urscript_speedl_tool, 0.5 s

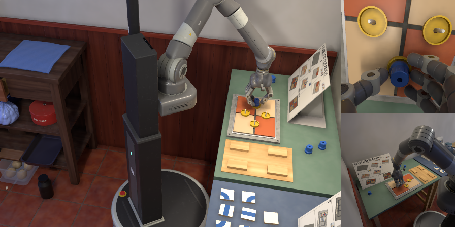R 469 1327 1764, 0 100 0, -99 0 13, 35, tips 0 -28 176, 30 22 177, 0 30 179, -30 22 177. Base. Camera 1390, 0 63 78, 100 -1 0

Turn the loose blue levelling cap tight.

speedl(in_tool([0.000, 0.000, 0.000, 0.00, 0.00, -0.38]), a=5)
rq_move(194)
set_thumb([0.000, 0.000, 0.000])
set_index([0.000, 0.003, 0.000])
set_middle([0.000, -0.006, -0.001])
set_ring([0.000, 0.005, 0.002])
set_base([0.000, 0.000, 0.000])
